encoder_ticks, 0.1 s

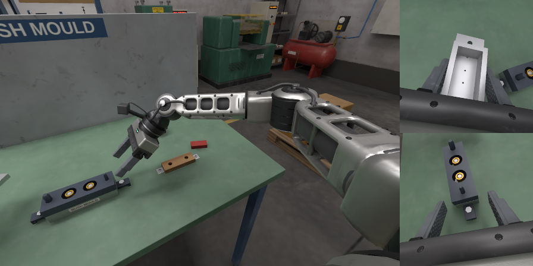R joints 82 35 -92 81 -55 48 -58, 527 -25 968, 6 76 -65, 100 -8 0, 69. L joints 28 45 -10 102 -119 70 -10, 558 288 994, 67 -37 -65, -48 -88 0, 56. Torso joints 427. Base. Camera 117 -44 1316, 70 -41 -58, -50 -86 0
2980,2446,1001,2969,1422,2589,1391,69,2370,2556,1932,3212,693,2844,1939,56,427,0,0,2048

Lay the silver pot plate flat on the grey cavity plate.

2968,2532,1014,2991,1440,2607,1354,63,2406,2543,1909,3201,761,2867,1861,46,428,0,0,2048
